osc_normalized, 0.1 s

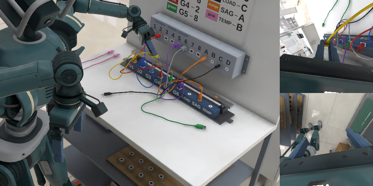R 312 -366 412, 0 0 -100, 0 -100 0, 110. L 350 519 206, 64 -49 -59, -14 69 -72, 13. Base. Camera 611 -1077 1090, -16 81 -56, 97 25 8

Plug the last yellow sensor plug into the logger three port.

[0.000, 0.000, 0.000, 0.000, 0.000, 0.000, -1.00, -0.026, 0.078, 0.032, -0.094, -0.033, 0.130, 1.00, 0.000, 0.000, 0.000]
